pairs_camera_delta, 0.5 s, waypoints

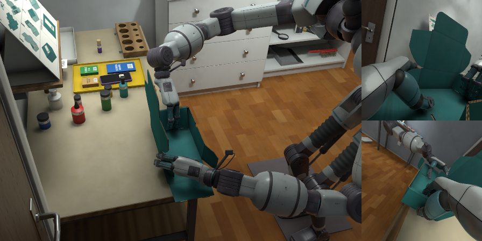R -42 -16 1654, -3 76 65, 23 64 -74, 39, tips 27 50 152, 30 110 155, 5 110 154. L -31 149 1479, -47 -8 88, 86 18 47, 79, tips 34 -13 154, 30 -114 154, 6 -111 154. Base. Camera 1913, 2 -75 -66

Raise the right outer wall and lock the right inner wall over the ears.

R: position x=-1 y=+1 z=+1 rotation rx=+0.1 ry=+0.1 rz=-0.1 grip=-17 thumb thumb_x=-2 thumb_y=+12 thumb_z=-6 index index_x=+1 index_y=+0 index_z=+0 middle middle_x=-1 middle_y=-1 middle_z=+1 | L: position x=-1 y=+6 z=+8 rotation rx=-0.9 ry=-0.2 rz=+0.3 grip=+8 thumb thumb_x=-12 thumb_y=+9 thumb_z=+0 index index_x=+0 index_y=+2 index_z=+0 middle middle_x=+0 middle_y=+0 middle_z=+0 | base forward=+0 left=+0 turn_left=+0.0
